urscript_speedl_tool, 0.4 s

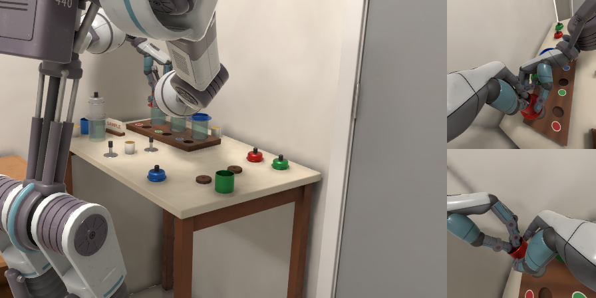R -214 465 2064, -58 37 73, 78 0 62, 30, tips 22 22 153, 23 89 155, 9 56 79. L -225 424 2069, -1 100 0, -100 -1 4, 0, tips 22 -49 153, 34 -70 154, 8 -69 154. Base. Camera 581, 1 30 95, 100 -4 0

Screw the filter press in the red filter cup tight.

speedl(in_tool([0.000, 0.000, 0.000, 0.00, 0.00, 0.00]), a=5) # right
rq_move(223) # right
set_thumb([0.000, 0.000, 0.000]) # right
set_index([0.000, 0.000, 0.000]) # right
set_middle([0.000, 0.000, 0.000]) # right
speedl(in_tool([0.001, -0.006, -0.013, 0.00, 0.00, -0.35]), a=5) # left
rq_move(222) # left
set_thumb([-0.003, 0.050, 0.010]) # left
set_index([0.004, -0.028, 0.004]) # left
set_middle([0.004, -0.031, 0.009]) # left
set_base([0.000, 0.000, 0.000])
